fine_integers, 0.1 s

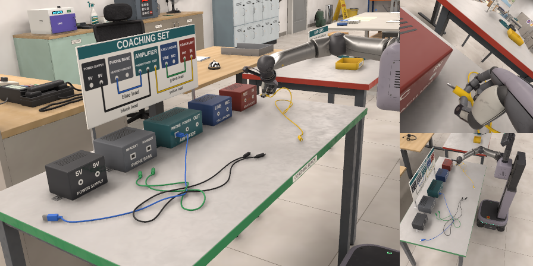R 617 -137 43, 26 -1 -97, -4 -100 0, 0, tips 14 30 89, 16 47 91, 4 33 54, -8 34 52. Base. Camera -206 1500 546, 55 -76 -34, -82 -57 -6
61707,-13745,4305,31111,-598,4036,0,1428,3030,8907,1589,4712,9080,438,3349,5382,-839,3393,5175,0,0,0

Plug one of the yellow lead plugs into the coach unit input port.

63938,-13863,3294,31062,-868,4147,43,1969,5682,6850,2223,2137,6797,435,3342,5377,-840,3394,5166,-24,-1,0
